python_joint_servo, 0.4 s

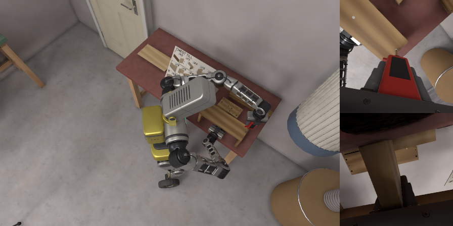R joints 57 14 -124 87 116 61 -45, 426 88 75, 71 70 0, -70 71 0, 18. L joints 105 -3 -102 51 110 -88 129, 529 -33 296, 1 -2 -100, 97 -24 1, 42. Torso joints 477. Base. Camera -17 -509 1580, 4 43 -90, 99 -12 -2
right.servo_j([0.988, 0.247, -2.163, 1.510, 2.016, 1.058, -0.792])
right.gripper.move(0.018)
left.servo_j([1.824, -0.054, -1.785, 0.890, 1.913, -1.543, 2.246])
left.gripper.move(0.042)
torso.move(0.477)
base.move(0.000, 0.000, 0.000)

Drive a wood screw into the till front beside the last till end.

right.servo_j([0.992, 0.250, -2.160, 1.529, 2.024, 1.063, -0.812])
right.gripper.move(0.000)
left.servo_j([1.815, -0.063, -1.787, 0.882, 1.911, -1.557, 2.220])
left.gripper.move(0.032)
